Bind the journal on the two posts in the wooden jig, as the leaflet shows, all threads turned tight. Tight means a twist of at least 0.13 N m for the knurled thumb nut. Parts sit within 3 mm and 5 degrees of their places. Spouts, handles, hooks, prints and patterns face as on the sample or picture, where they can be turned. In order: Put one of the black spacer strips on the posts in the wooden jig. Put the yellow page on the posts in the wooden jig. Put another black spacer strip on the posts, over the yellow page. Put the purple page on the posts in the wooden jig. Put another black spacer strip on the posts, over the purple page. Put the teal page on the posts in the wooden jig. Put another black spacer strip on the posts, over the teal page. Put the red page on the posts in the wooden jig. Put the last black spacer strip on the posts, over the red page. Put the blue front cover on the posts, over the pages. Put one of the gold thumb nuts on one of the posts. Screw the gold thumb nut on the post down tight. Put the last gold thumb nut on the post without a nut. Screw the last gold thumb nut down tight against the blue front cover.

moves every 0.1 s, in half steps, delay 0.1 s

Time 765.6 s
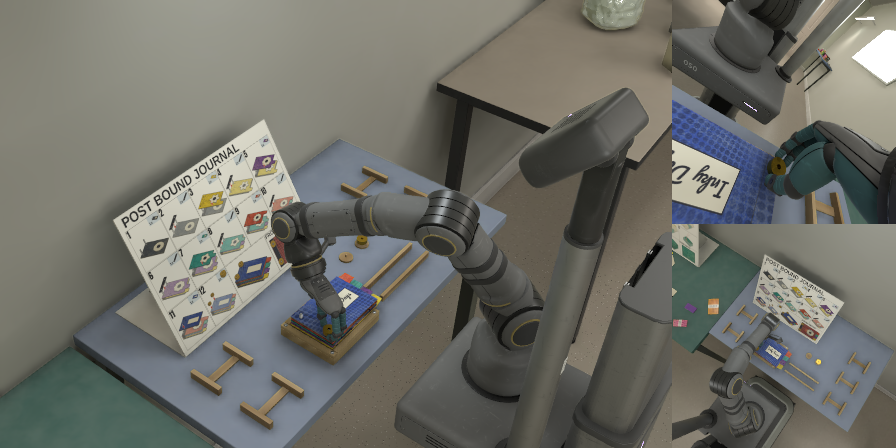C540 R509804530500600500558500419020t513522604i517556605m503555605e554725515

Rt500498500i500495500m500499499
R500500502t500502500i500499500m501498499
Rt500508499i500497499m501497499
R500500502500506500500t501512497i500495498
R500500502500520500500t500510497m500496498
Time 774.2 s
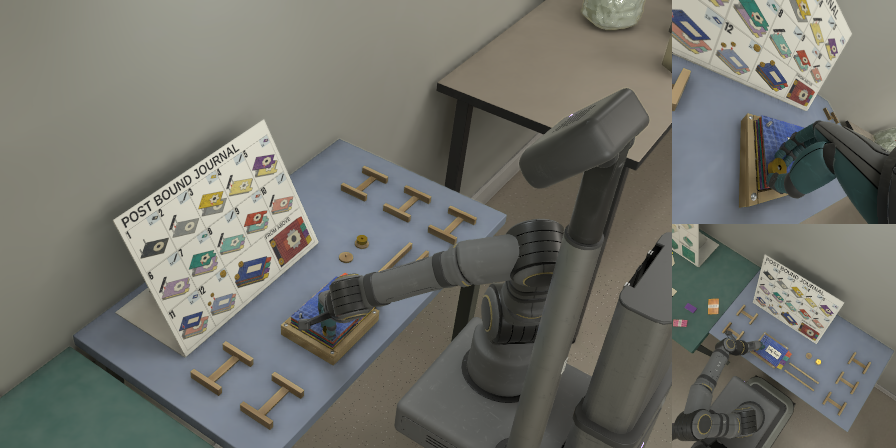C540 R509804530500600501486499599018t511524604i518555605m504555605e583721492

R500496502498446500500t501498500i500503500m500502500
R500498502498410500500t501497500i500504500m500503500
R502502500500386498500i500502500
R504502498500376498500m500502500
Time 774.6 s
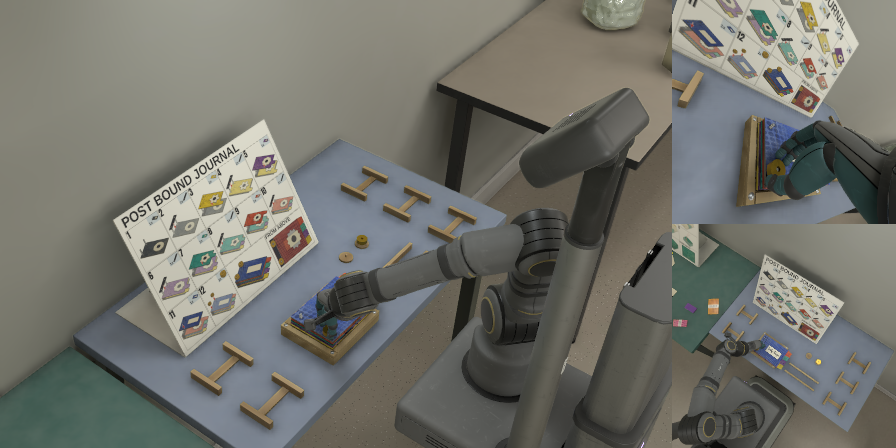C540 R508803530500600500464500593024t512521604i518558605m504557605e588718498

R502500498500386500500t500499500m500502500
R502498500500400502500t500499500i500501500
R502498504500410502500e524490573
R502500504500416500500
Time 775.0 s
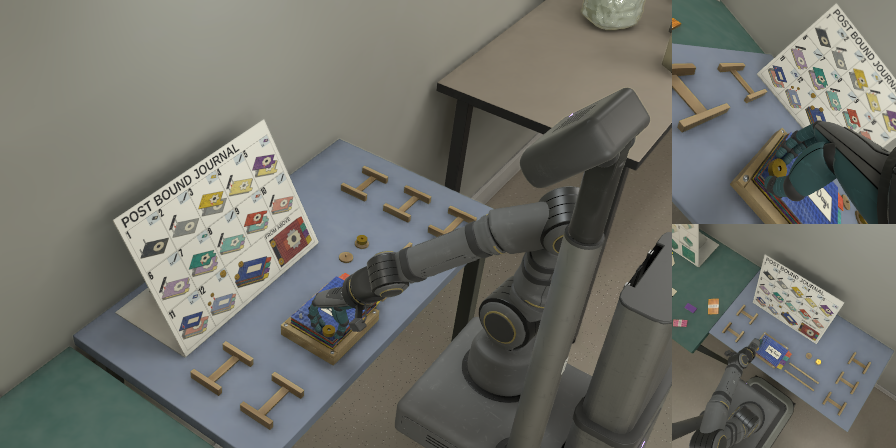C540 R509804529500600500413501549027t512520604i518559605m504560605e599715507

R500500506500418500500t501499500e505496578
R500502504502418500500
R500500504500414502500
R502500502500402500500
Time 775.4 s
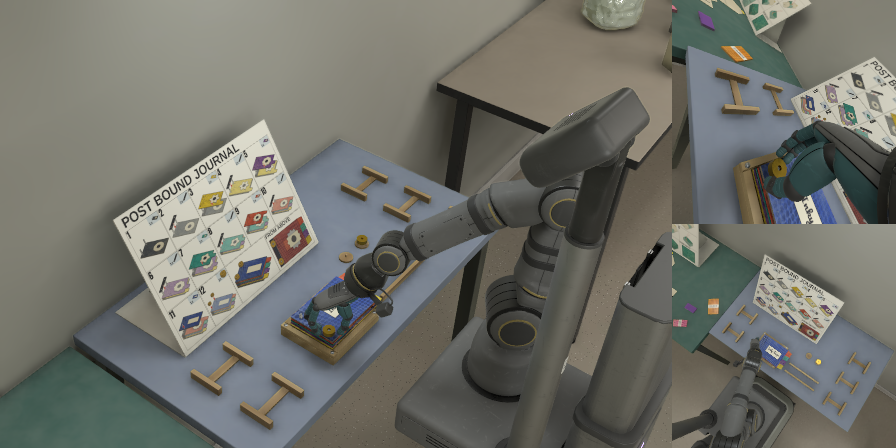C540 R509804529501600500400501500028t513519604i518560605m504560605e600714521

R500500504500390500500
R498498504500378502500
R498498506500372502500
R498496506498370502500
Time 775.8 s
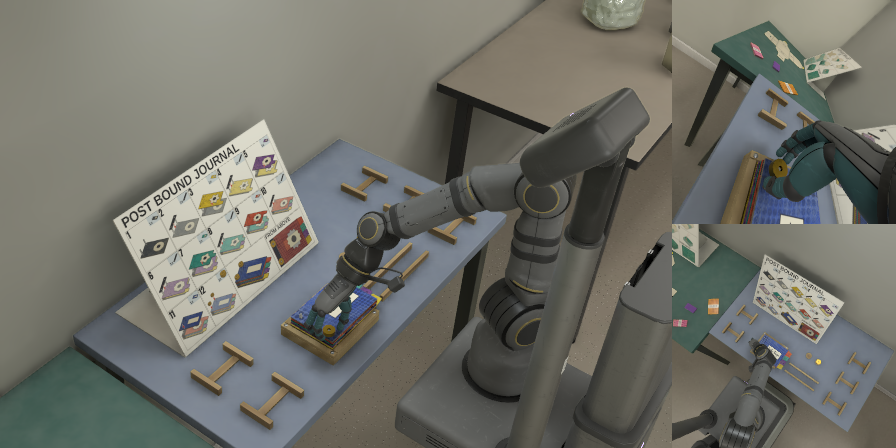C540 R510804529502600500414501449029t513519604i518560605m504560605e590714526

R500498504498378502500
R502504502498402500500
R502508500498430500500
R502506502498460498500
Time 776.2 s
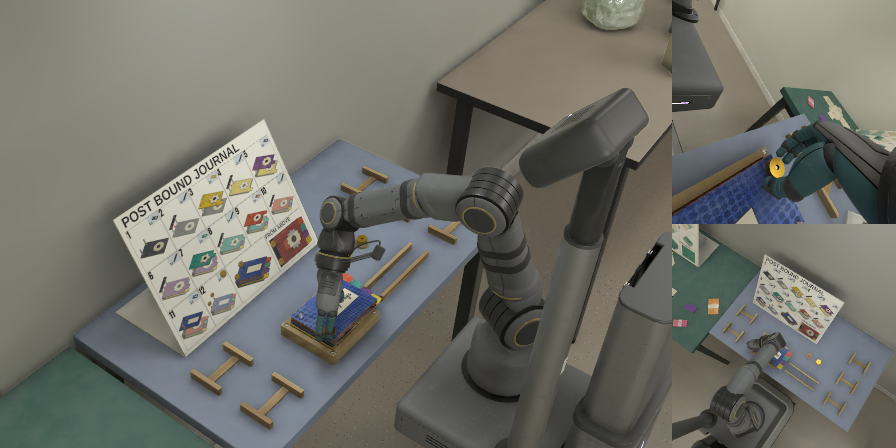C540 R509804530500600501479501402029t513519604i518560605m504560605e568718518

R502504502
hold
Rt500502500i500498500m500497500
Rt500504500i500496500m500495500
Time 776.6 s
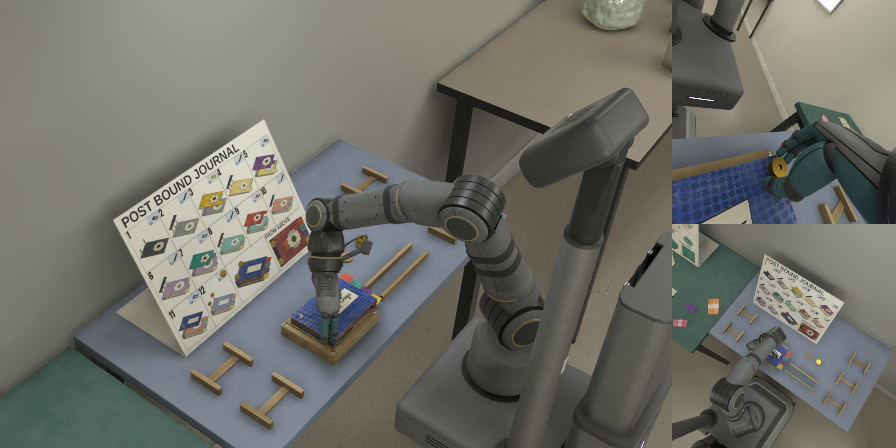C540 R509805530500600500497500400029t513519604i518560605m504560605e563720518

Rm500495500
Rt500504500i500496500m500495500
Rt500504500i500496500m500495500
Rt500504500i500496500m500495500
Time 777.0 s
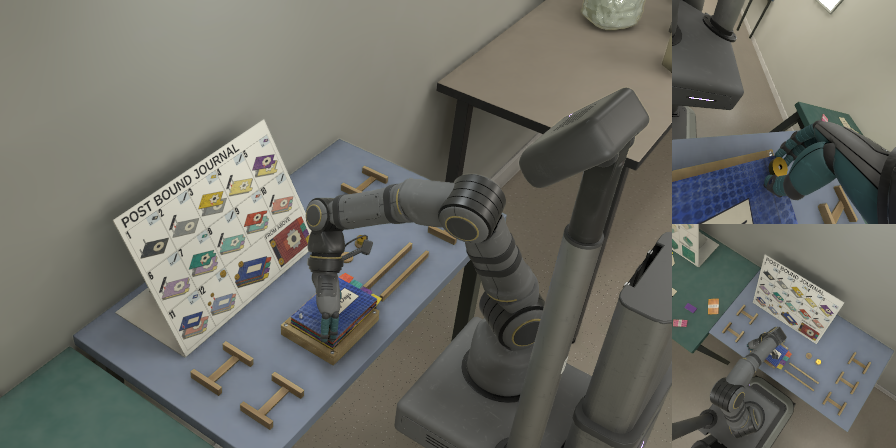C540 R509805530500600500497500400021t513521604i518555605m504554605e563720518

Rt500504500i500498500m500500499
Rt500503499m500498499
Rt501509497i500496498m500497498
Rt501513496i500492497m500494498
hold
Rt501512497
Ri499493498
hold
Rt500510498i499494499m500496499
Rt500508498i500496499
R500500502500502500500t501511497i500493498
R496502502500514500500t502521492i499487495m501492496
R494502502500530502500t502525490i499484494m501490496
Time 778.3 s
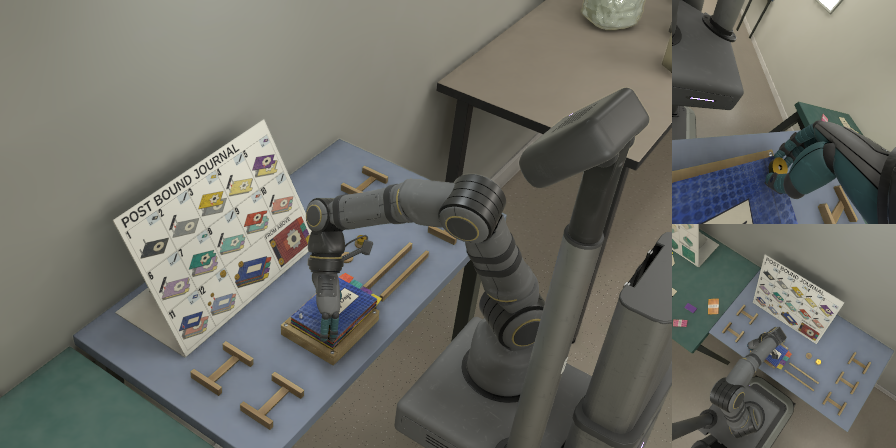C540 R509805530501600500497500400017t513524604i518553605m503553605e563720518

R494502502500556502500t502523491i499486494m501491496
R496502502500580502500t502526489i499483493m500491496
R496502504500596500500t503528488i499481493m500490496
R498502504500602500500t503530487i499480492
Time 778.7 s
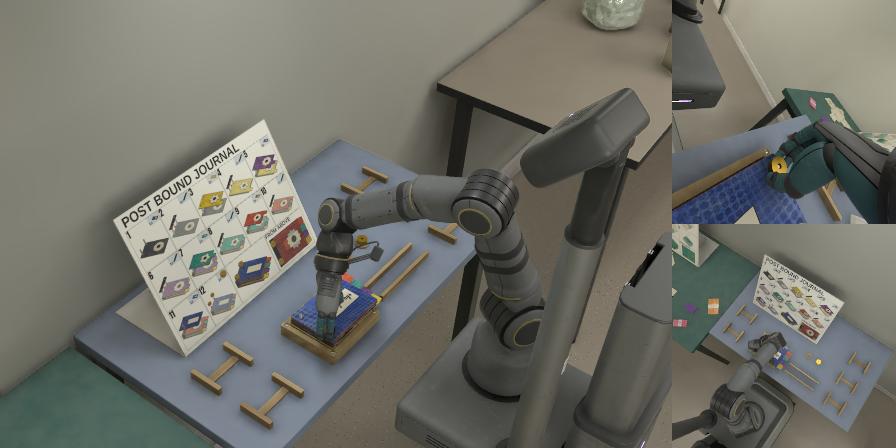C540 R509805530500600500469500405015t513525604i518553605m504552605e570717519

R498502504500602500500
R498502504500600500500t503523491i498485494m501492496
R498502504500582502500t503508498i499496499m500496499
R496500506500560502500t504500500i499502500m499498499
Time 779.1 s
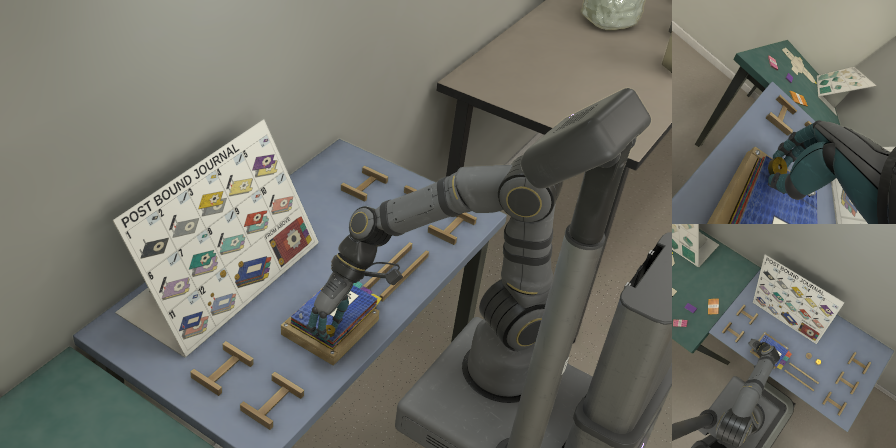C540 R509805530501600500420501439016t508525604i519551605m504554606e588714526

R496496508500524502500t504499500i500503500m499498499
R496492508500490500500t503499500i500504500m499498498
R498492504500450500500t502500499i500504500m500498498
R498494502500422500500t502497500i500505501m500503499
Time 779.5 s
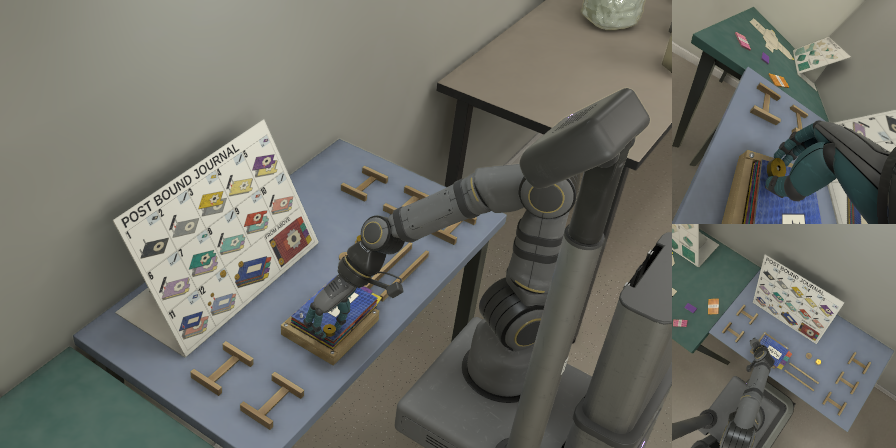C540 R509804530500600500410500457023t511520604i519554605m503557606e594714527

R498498500500404500500
R498498500500398500500i499503500
R498500500498396500500t500499500
R500500500498400500500
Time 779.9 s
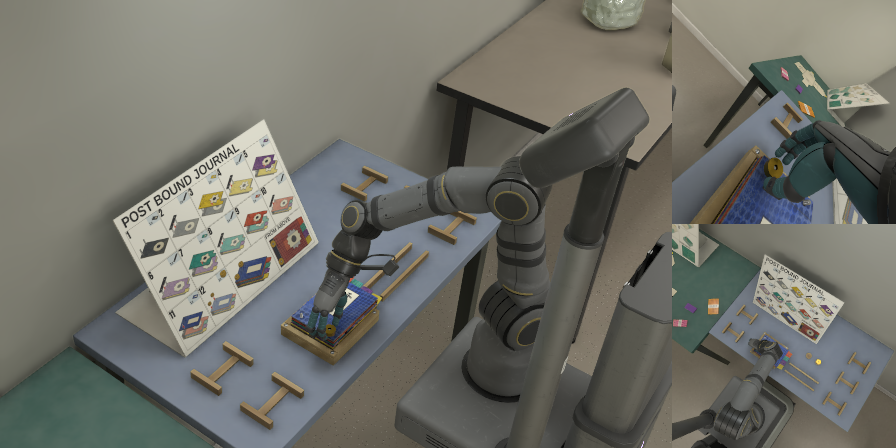C540 R509804530500600501443501418029t513518604i519559605m503559605e579715522

R504504500498420500500t500501500
R506506502498444500500
R506506502498470500500
R504504502
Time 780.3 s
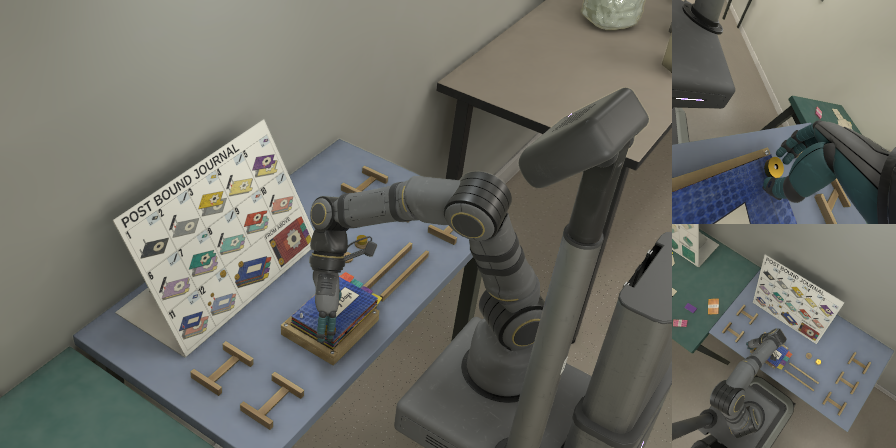C540 R509804530500600500491500400029t513518604i518560605m503560605e565719518

R502502500500496500500
Rt500502500i500498500m500497500
Rt500504500i500496500m500495500
R500500502m500495500
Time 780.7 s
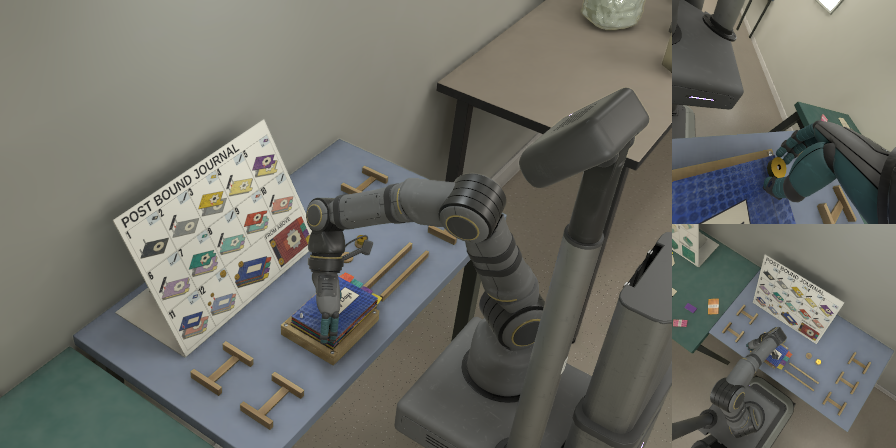C540 R509805530500600500497500400028t512519604i518559605m503559605e563720518

Rt500504500i500496500m500495500
Rt500504500i500496500m500495500
Rt500502500i500496500m500495500
Rt500499500i500498500m500494500
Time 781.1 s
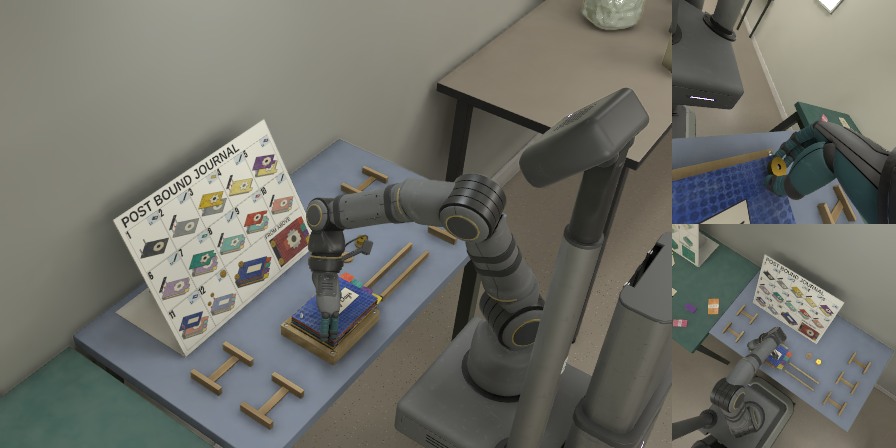C540 R509805530500600500497500400020t513521604i518555605m503553606e563720518

Rt501507499i500497499m500498499
Rt502520494i499489496m500495497
Rt504531487i499483493m501491495
Rt504532486i499481492m501490495
Rt504531486i499480492m501488495
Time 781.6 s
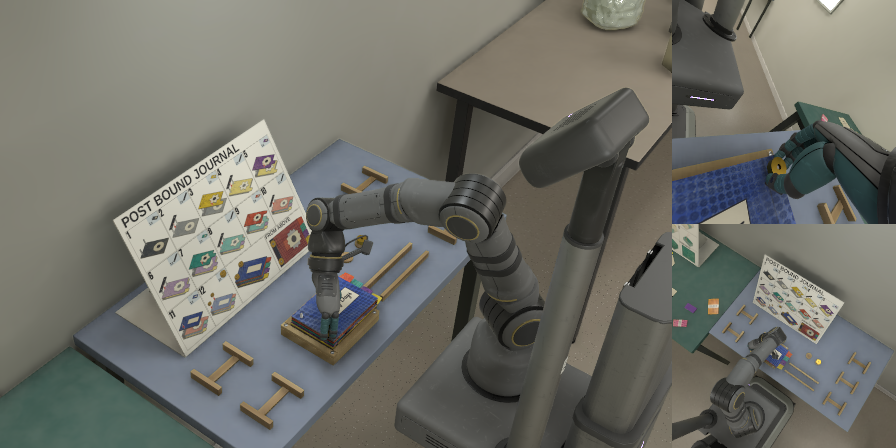C540 R509805530500600500497500400015t512524604i518553605m503551605e563720518

Ri499480491
hold
Rt505531486
hold
R500500500500502500500
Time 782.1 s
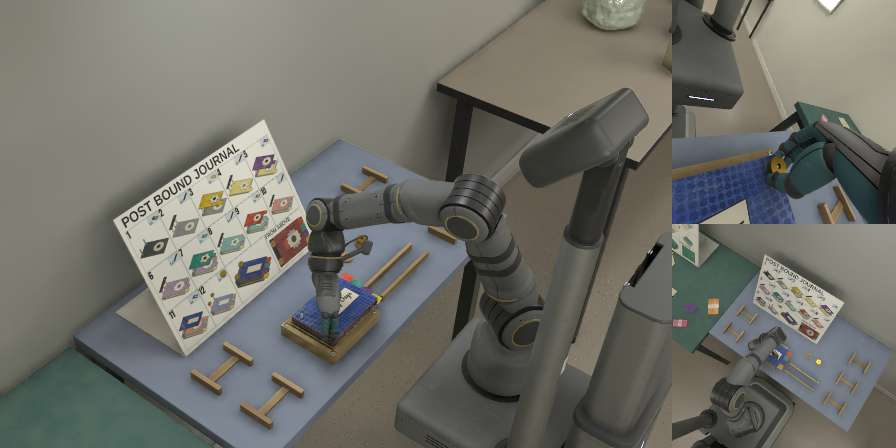C540 R509805530500600500497500400014t512525604i519552605m504551605e563720518

R498500502500514500500e504498494
R496502502500530500500
R496502502500556500500
R498502502500580500500
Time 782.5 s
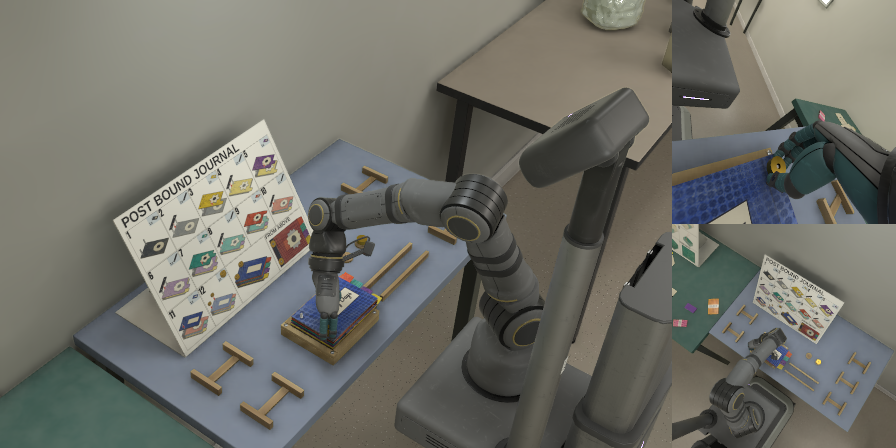C540 R509805530500600500492500400014t512524604i519552605m504551605e564719517

R498502502500596500500
R498502502500600500500t507531486i497481492m500488494
R500502502500602500500
R500502502500598500500t506524491i499485495m500491496
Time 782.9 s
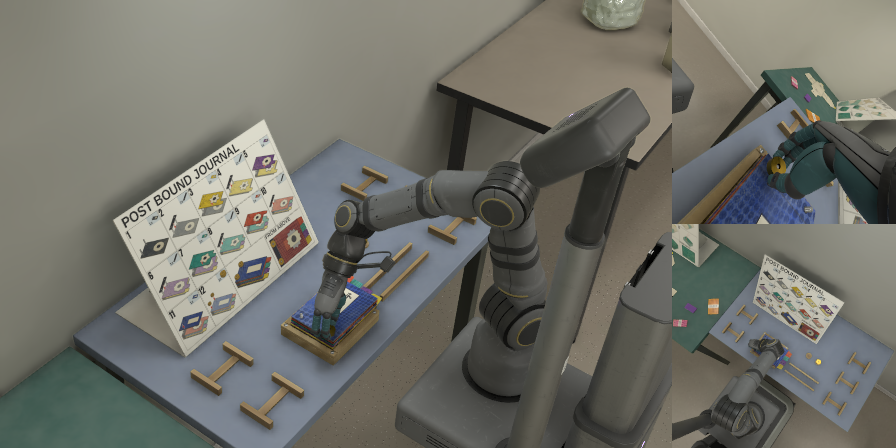C540 R509805530500600500441500419014t510524604i518552604m505551605e578715522

R498502504500582502500t501509498i503494499m499496499
R498500506500558502500t500501500i504500500m499498500
R498496506500522502500t502500500i502502500m499498499
R498494506500488500500t503500500i501503500m500498499
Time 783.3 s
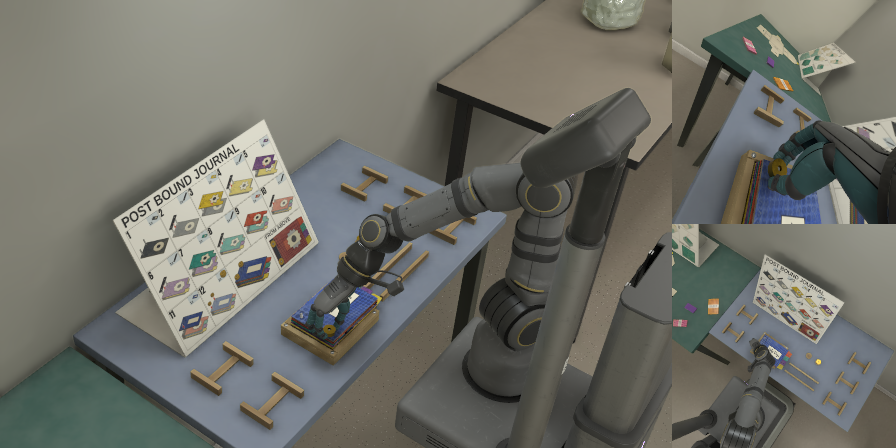C540 R509805530500600500411500454018t508523604i518551605m505554607e594714528

R498494504500450498500t503499499i501503500m500499498
R498496502500422498500t502497499i500506500m500504498
R498496500500404500500t503496500m499506499
R498498500500398502500t502498501i499504501
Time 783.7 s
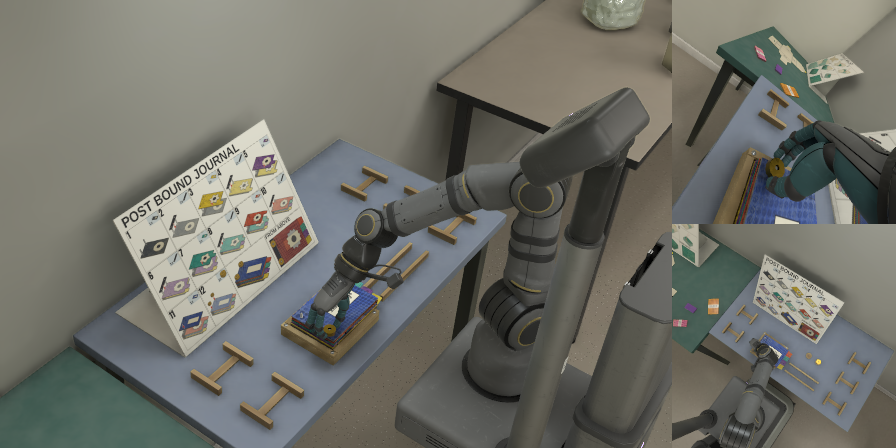C540 R509804530501600500421501439022t510520604i520556605m505555606e589714526

R498498500498396502500
R500500500498400500500i499501500
R502504500498420498500
R506508500498444498500e447522484
